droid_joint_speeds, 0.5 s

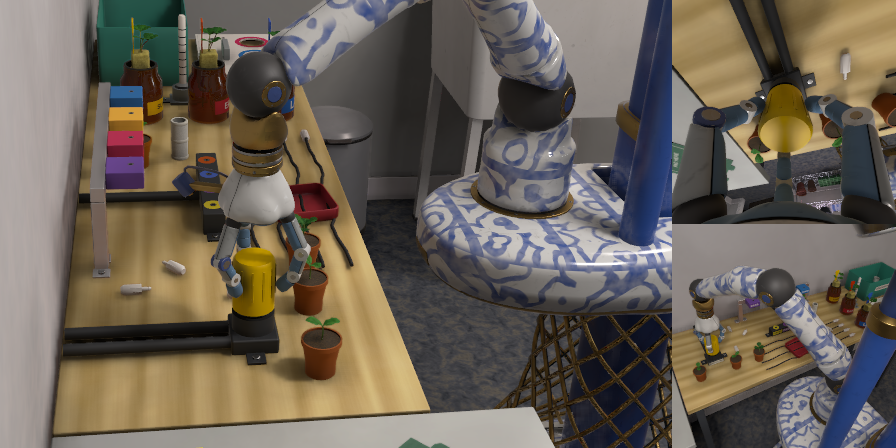R joints -41 37 -18 84 12 60 163, 518 259 96, 0 0 -100, -79 -62 -1, 52, tips 0 -33 147, 30 17 147, -30 18 147. Torso joints 467. Camera 691 1384 761, -21 -86 -46, -98 21 5

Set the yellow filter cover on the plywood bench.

[0.12, -0.02, 0.18, 0.00, -0.13, -0.01, -0.75, 0.78, 0.000, 0.046, -0.023, -0.058, -0.034, -0.033, 0.062, -0.036, -0.034, 0.000]
